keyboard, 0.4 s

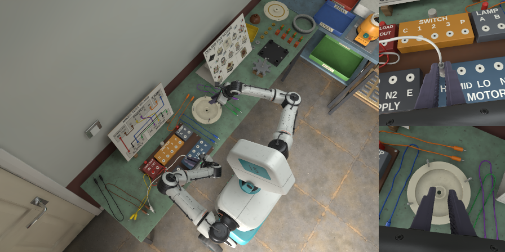R 215 1654 868, -38 91 17, 41 0 91, 23. L 69 1747 519, -55 71 44, 63 0 78, 11. Base. Camera 1825, 4 92 39, 100 -5 0

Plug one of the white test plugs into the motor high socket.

L> a1 f7 s2 k1 l1 x11
